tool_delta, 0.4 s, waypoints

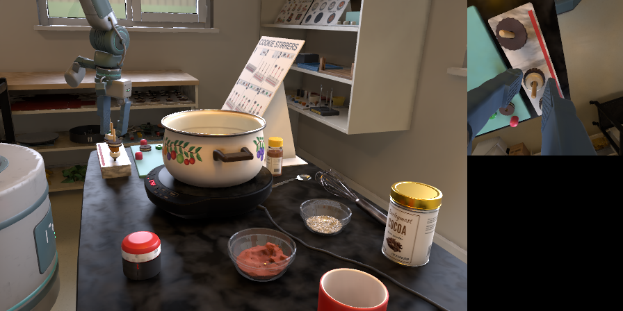R -348 297 1081, -12 99 4, -96 -13 27, 34. Base. Camera 397, 1 32 95, 100 -2 0

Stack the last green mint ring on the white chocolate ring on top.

R476496441500498514495 B500500500
